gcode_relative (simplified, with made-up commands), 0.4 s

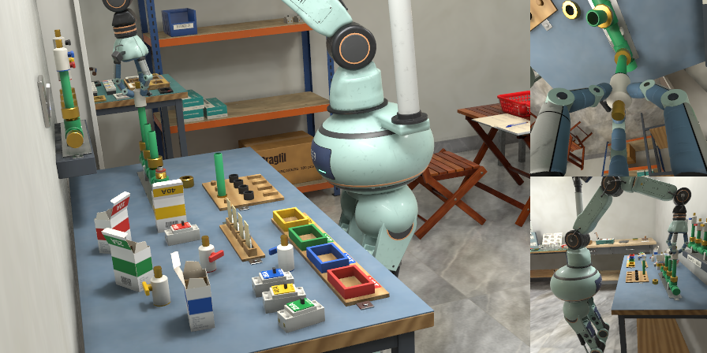R 552 -136 242, -8 -3 -100, 56 -83 -2, 22, tips 0 -17 144, 16 10 144, -18 11 145. Base. Camera 714 1767 574, -24 -92 -30, -96 27 -8

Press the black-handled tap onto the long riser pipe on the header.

G91 G1 X0.0 Y0.3 Z-8.4 A0.0 B0.0 C0.0 S37.5
